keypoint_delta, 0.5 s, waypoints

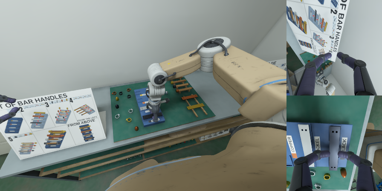R 58 563 326, 0 100 0, 25 0 -97, 18, tips 0 -18 130, 0 16 131. L -438 284 203, 22 67 71, -34 -64 70, 14, tips 0 16 146, 0 -15 147. Base. Head -26 49. Camera 1414, 0 75 66, 100 0 0

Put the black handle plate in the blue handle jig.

R502500501503500486496500515t500506497i500489494 L500500500501503497498497503t500500500i500500500 B500500500
